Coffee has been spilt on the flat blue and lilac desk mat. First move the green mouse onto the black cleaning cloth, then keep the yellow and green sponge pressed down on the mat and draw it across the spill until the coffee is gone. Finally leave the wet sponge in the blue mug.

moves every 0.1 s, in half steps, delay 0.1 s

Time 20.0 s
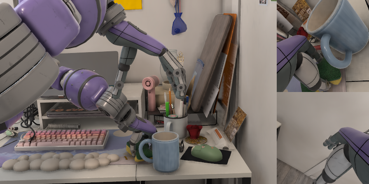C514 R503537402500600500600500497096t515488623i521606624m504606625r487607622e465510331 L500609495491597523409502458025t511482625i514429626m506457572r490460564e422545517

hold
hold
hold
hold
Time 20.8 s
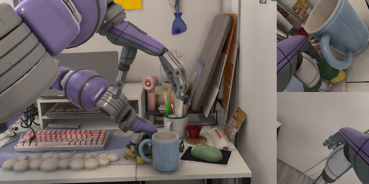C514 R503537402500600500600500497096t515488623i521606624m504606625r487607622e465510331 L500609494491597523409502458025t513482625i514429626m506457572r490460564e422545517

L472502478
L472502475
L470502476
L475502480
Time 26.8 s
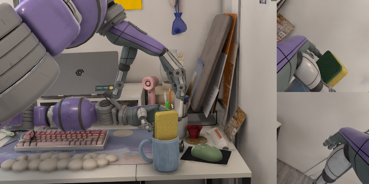C514 R503537402500600500600500497096t515488623i521606624m504606625r487607622e465510331 L516580480544515412411512457056t515502625i515404625m506457574r490460566e399581512

hold
L500486500
L500462500
L500440500
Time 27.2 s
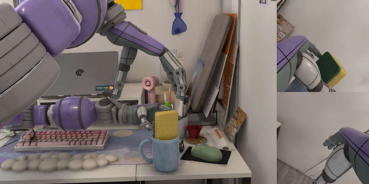C514 R503537402500600500600500497096t515488623i521606624m504606625r487607622e465510331 L516577480544515412411512457056t515502625i515404625m506457574r490460566e399579513

L500426500
L513434506
L536456512
L553478520e552492500
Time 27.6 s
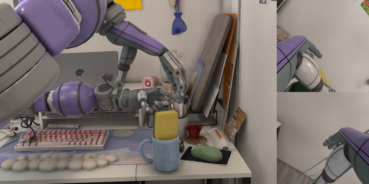C514 R503537402500600500600500497096t515488623i521606624m504606625r487607622e465510331 L519565481544515412410512457056t515502625i515404625m506457574r490460566e402569517

L556494524e554512492
L542502518e543520489
hold
hold
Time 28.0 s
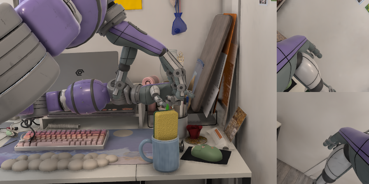C514 R503537402500600500600500497096t515488623i521606624m504606625r487607622e465510331 L527565484544515412410512457056t515502625i515404625m506457574r490460566e411572515

hold
hold
L501518502
L501536502
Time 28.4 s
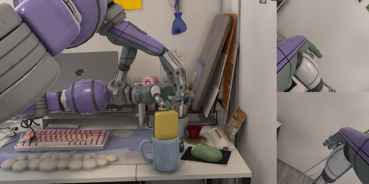C514 R503537402500600500600500497096t515488623i521606624m504606625r487607622e465510331 L527565484544515412411513457056t515502625i515404625m506457574r490460566e411572515

L500546500
L500546500
L500546500
L500546500
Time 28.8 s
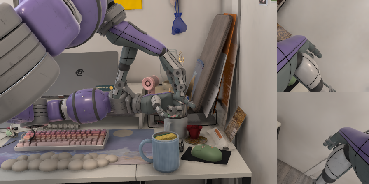C514 R503537402500600500600500497096t515488623i521606624m504606625r487607622e465510331 L527575484544515412411512457056t515502625i515404625m506457574r490460566e411580512

L501546502
L500542500
L500526500
L500510500
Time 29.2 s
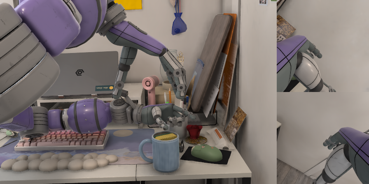C514 R503537402500600500600500497096t515488623i521606624m504606625r487607622e465510331 L527583485544515412411512457056t515502625i515404625m506457574r490460566e411586509

hold
hold
L498478504
L494456513
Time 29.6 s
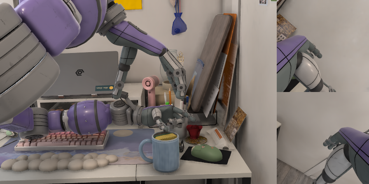C514 R503537402500600500600500497096t515488623i521606624m504606625r487607622e465510331 L527582485544515412411512457056t515502625i515404625m506457574r490460566e411585509

L487440525e488452526
L482438538e486450526
L478446543e483464518
L479456545
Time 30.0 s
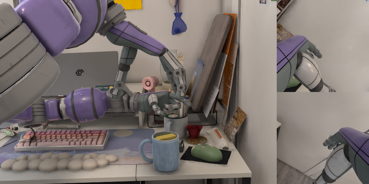C514 R503537402500600500600500497096t515488623i521606624m504606625r487607622e465510331 L524570492544515412411512457056t515502625i515404625m506457574r490460566e408576514

L480466539
L484474531
L492486517
L497494507
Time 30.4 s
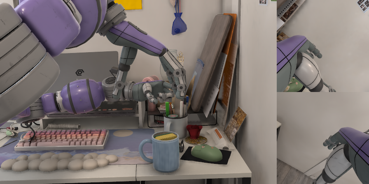C514 R503537402500600500600500497096t515488623i521606624m504606625r487607622e465510331 L521564498544515412411512457056t515502625i515404625m506457574r490460566e406574515

hold
hold
hold
hold
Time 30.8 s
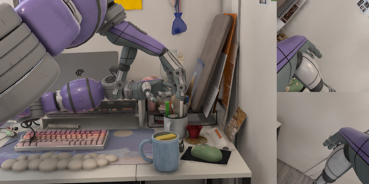C514 R503537402500600500600500497096t515488623i521606624m504606625r487607622e465510331 L521564498544515412411512457056t515502625i515404625m506457574r490460566e406574515

hold
hold
hold
hold
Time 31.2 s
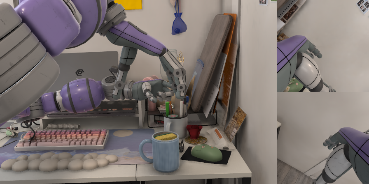C514 R503537402500600500600500497096t515488623i521606624m504606625r487607622e465510331 L521564498544515412411512457056t515502625i515404625m506457574r490460566e406574515

hold
hold
hold
hold
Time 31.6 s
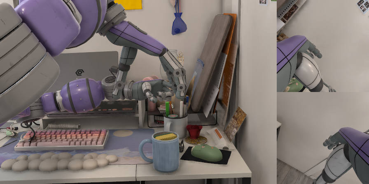C514 R503537402500600500600500497096t515488623i521606624m504606625r487607622e465510331 L521564498544515412411512457056t515502625i515404625m506457574r490460566e406574515

hold
hold
hold
hold
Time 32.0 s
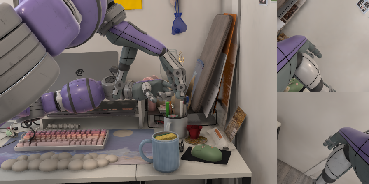C514 R503537402500600500600500497096t515488623i521606624m504606625r487607622e465510331 L521564498544515412411512457056t515502625i515404625m506457574r490460566e406574515

done
